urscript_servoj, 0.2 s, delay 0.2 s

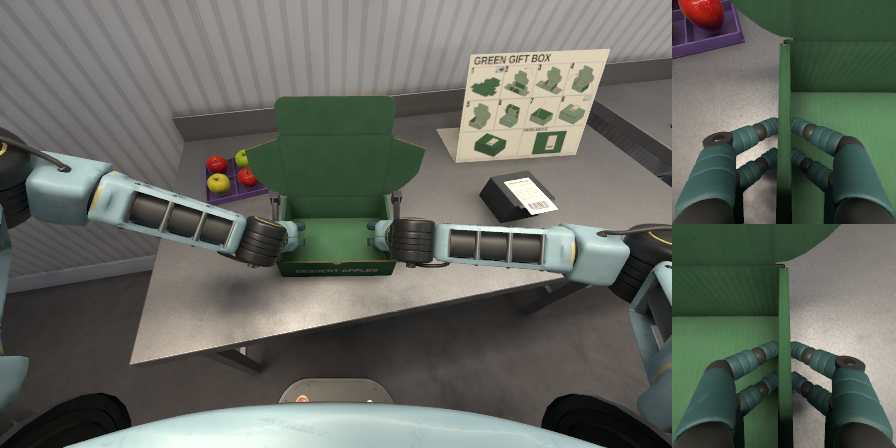R joints 67 46 -95 122 -153 76 -4, 477 -124 38, 60 0 -80, 2 -100 2, 4, tips 19 -10 126, 19 10 126, -19 10 126, -19 -10 126. L joints 101 34 -130 122 -143 64 21, 473 126 37, 60 2 -80, 2 -100 -1, 5, tips 19 11 126, 19 -10 126, -19 -10 126, -19 10 126. Torso joints 672. Base. Head 0 54. Camera 123 0 563, 59 0 -81, 0 -100 0
servoj([1.1660, 0.7945, -1.6600, 2.1304, -2.6712, 1.3350, -0.0725]) # right
rq_move(245) # right
set_thumb([0.019, -0.010, 0.126]) # right
set_index([0.019, 0.010, 0.126]) # right
set_middle([-0.019, 0.010, 0.126]) # right
set_ring([-0.019, -0.010, 0.126]) # right
servoj([1.7541, 0.5931, -2.2721, 2.1358, -2.5008, 1.1194, 0.3654]) # left
rq_move(244) # left
set_thumb([0.019, 0.011, 0.126]) # left
set_index([0.019, -0.010, 0.126]) # left
set_middle([-0.019, -0.010, 0.126]) # left
set_ring([-0.019, 0.010, 0.126]) # left
set_torso([0.672])
set_base([0.000, 0.000, 0.0000])
set_head([0.0019, 0.9434])

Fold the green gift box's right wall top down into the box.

servoj([1.1249, 0.7784, -1.7015, 2.1148, -2.7896, 1.3252, -0.0265]) # right
rq_move(239) # right
set_thumb([0.019, -0.015, 0.128]) # right
set_index([0.019, 0.009, 0.126]) # right
set_middle([-0.019, 0.012, 0.127]) # right
set_ring([-0.019, -0.012, 0.127]) # right
servoj([1.6951, 0.5500, -2.2953, 2.1170, -2.6076, 1.1704, 0.4344]) # left
rq_move(232) # left
set_thumb([0.019, 0.016, 0.128]) # left
set_index([0.019, -0.010, 0.127]) # left
set_middle([-0.019, -0.011, 0.127]) # left
set_torso([0.670])
set_base([0.000, 0.000, -0.0001])
